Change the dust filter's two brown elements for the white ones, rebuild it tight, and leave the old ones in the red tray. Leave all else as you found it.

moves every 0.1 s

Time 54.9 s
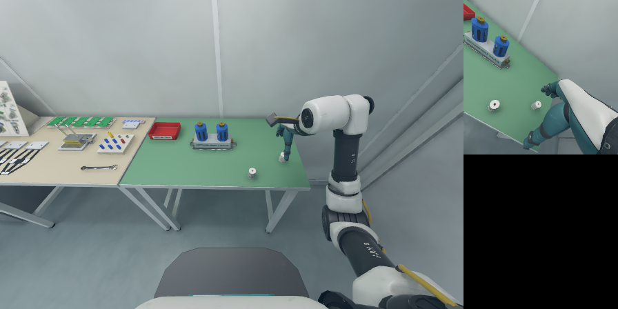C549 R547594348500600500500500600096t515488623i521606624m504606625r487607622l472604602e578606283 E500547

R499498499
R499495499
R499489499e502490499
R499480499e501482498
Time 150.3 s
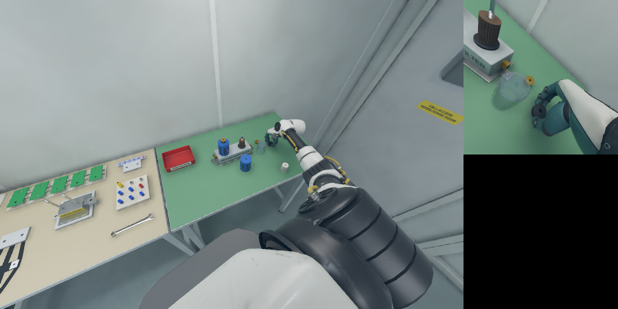C550 R560665411500600500451500587025t514527624i524565625m506568625r490543556l478542551e572599312 E466550

R499512497t500506499i499497499m500497499
R498505499t500502500i500499500m500499500
Rt500499500i500501500m499501500
Rt500498500i500504500m500504500
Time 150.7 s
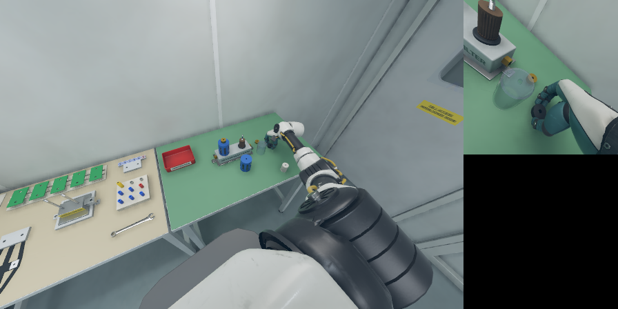C550 R560667411500600500451500587028t514525624i524566625m506569625r490543556l478542551e571600313 E466550

Rt500495500i500508500m500507500r500499501l500500501
Rt501494500i500509500m500507500r500498503l500499504
Rt501493500i500508500m500506500r500497504l500499503
Ri500506500m501504500r500498506l501498505
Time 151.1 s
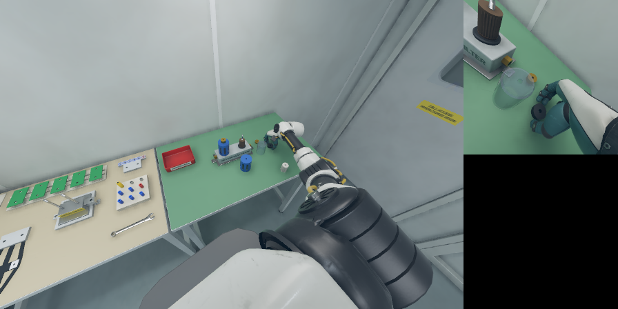C550 R559667411500600500451500587041t515519624i524575625m506576625r490541560l478541554e570600313 E466550

R499489498t501495500i500505500m501504500l500499503
R499476498r500499503l500500503
R494460498t500501500i500499500m500498500r500500502l500500502
R485451495i500497500r500500502
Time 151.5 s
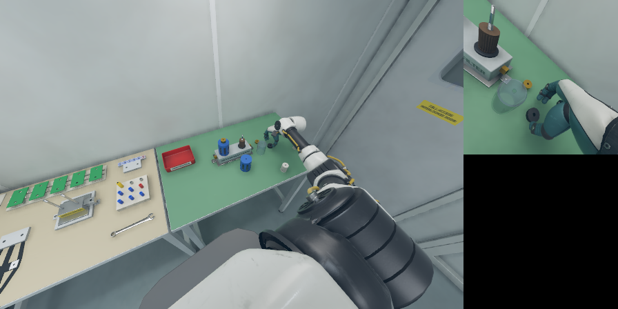C550 R558656410500600500451500587046t516517624i524578625m507578625r490540564l478540558e575598311 E466550

R473448492m500497500
R463452490i500498500r500500502l501500501
R456458489m500499500
R451463489
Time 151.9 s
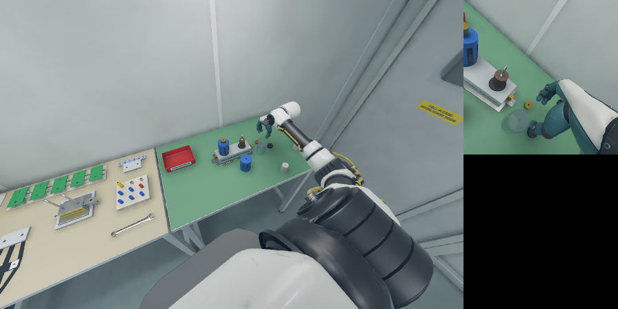C550 R542638407500600500451500587042t515518624i524575625m507575625r490540566l479540559e580595310 E466550

R447469488
R446475487
R449484488
R456495489
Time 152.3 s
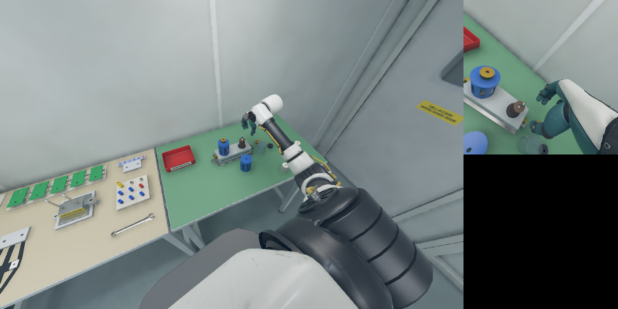C550 R521629402500600500451500587042t515518624i524575625m507575625r490540566l479540559e567603311 E466550

R470509492
R485522496
R496530498
R500533499t500502500i500498500m500498500
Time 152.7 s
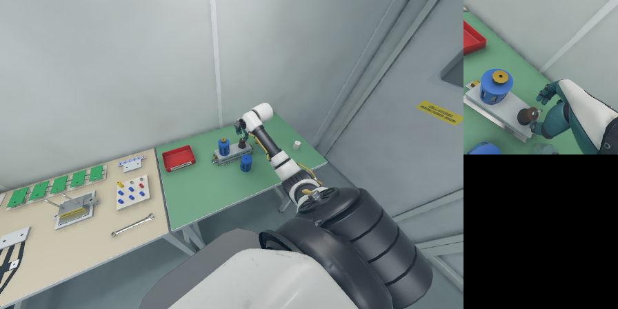C550 R516639401500600500451500587042t515518624i524575625m507575625r490540566l479540559e558610309 E466550

R500527498t500511500i500488500m500488500
R500518498t500511500
R499508499t500511500i500492500m500493500
R499503499t500500499i500499500m500499500
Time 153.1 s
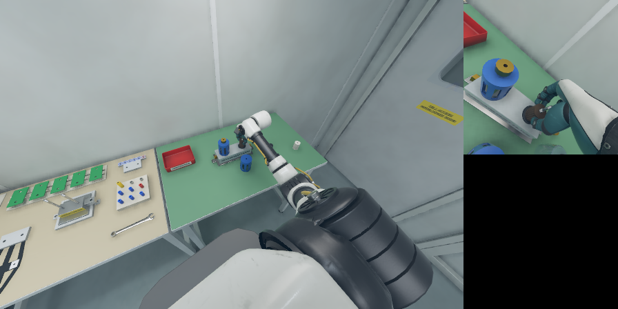C550 R516646401500600500451500587026t515525625i524565626m507567626r490540566l479540559e556612307 E466550

Rt500507498i499498499m499496498r500501499
Rt501513496i499495498m499493497r500500497l500500497
Rt501516496i499493498m500492497
R500495499r500500497
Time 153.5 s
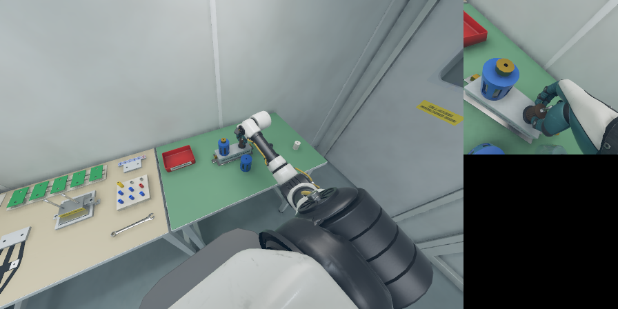C550 R516646401500600500451500587024t516526624i524564625m506566625r490540563l479540557e556612307 E466550

R500483499r500500497l501500498
R499469499501499500500t500512497i499496499m500494498r500500497l501501498
R499458499500498500500t500510498r500500497l501501498
R499455498500497500500r500500497l500500498
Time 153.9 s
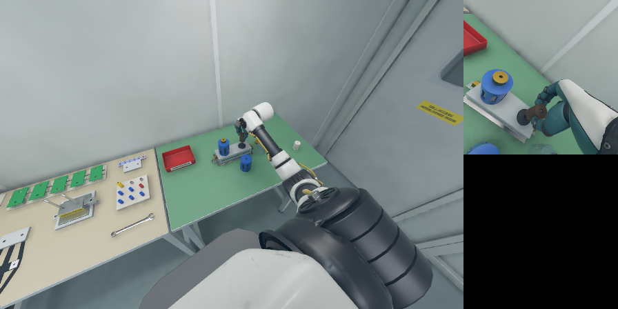C550 R515634401500600500449500586025t515526624i524564625m507566625r490540560l479541554e558609309 E466550

R499457499500497500500l500500498
R495464500500497500500r500501498l500500498
R484475504
R470487507500497500500r499501498l500501499
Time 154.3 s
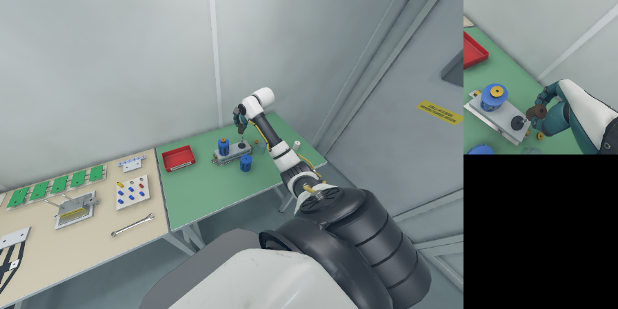C550 R511622402500600500446500584025t515525624i524564625m507566625r491541558l479540552e556605314 E466550

R454499508500496500500
R443506507500496500500
R439511504500496499500t501512497r500502499l500501499
R439514500500496499500t501511497
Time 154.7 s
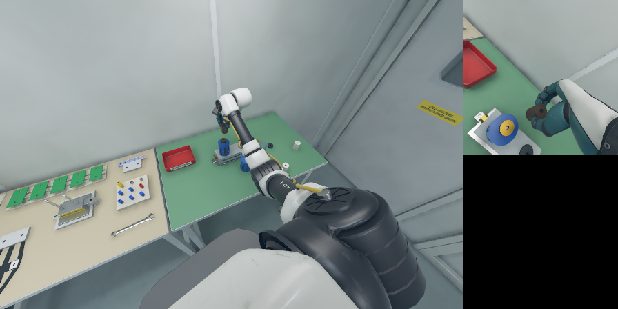C550 R488625405500600499441501581025t515526624i524564625m507566625r490542556l478542551e532606317 E466550

R440516496501496500500t501513497m499493498
R442517492501496500500t501514496i499494498m499492497
R442518489501496500500t501515496
R443519486501496500500
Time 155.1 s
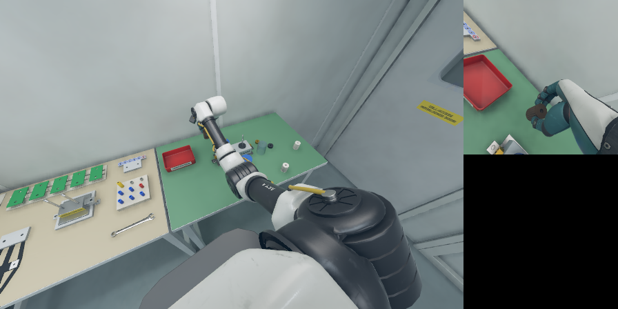C550 R464633402500600499436501577024t515526624i524564625m506566625r490543556l478542551e511604313 E466550

R444520482501496500500
R445521478501496500500
R450521476500496501500
R459520478500497501500
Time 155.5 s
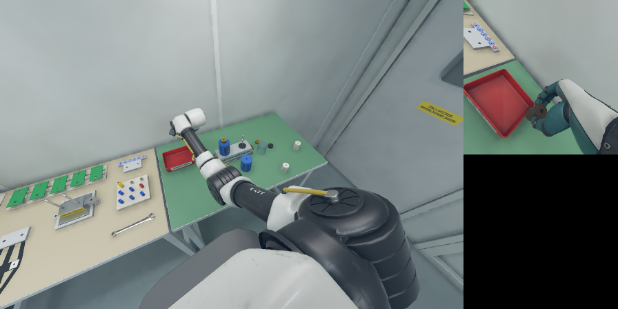C550 R443643393500600499432500573024t515526624i524564625m506566625r490543556l478542551e498602307 E466550

R473519484501498500500t500511497i499496499m500493497
R486521490501498500500t500510498m500494498
R495527495
R499530497500499501500
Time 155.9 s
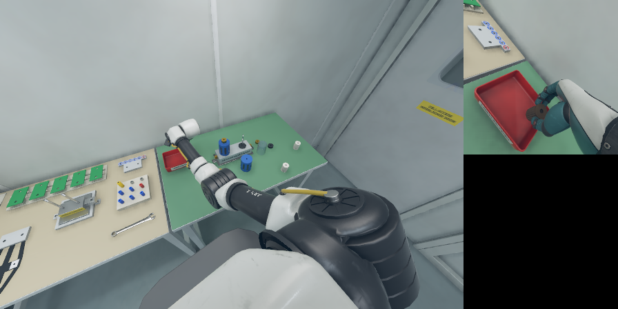C550 R437654390500600500430500572025t515526624i523564625m506566625r490543556l478542551e494601305 E466550

R501524499500499500500
R501514499t500508499i500498500m500496499
R500505499t500502500i500499500m500499500
Rt500498500i500501500m500501500
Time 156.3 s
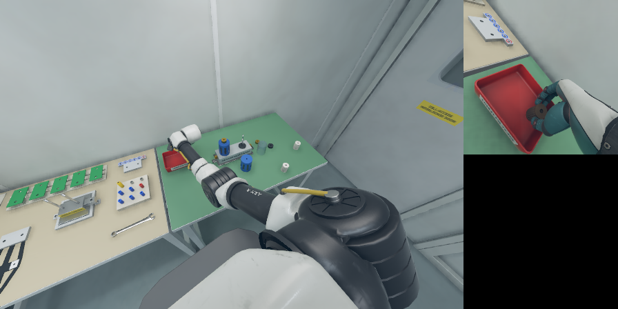C550 R437659390500600500430500571026t515525625i524565625m506567625r490543556l478542551e494601305 E466550

Rt500496500i500504500m500504500
Rt500495500i500505500m500505500
Rt500497500
Rt500499500i500504500m500503500r500498503l500499501
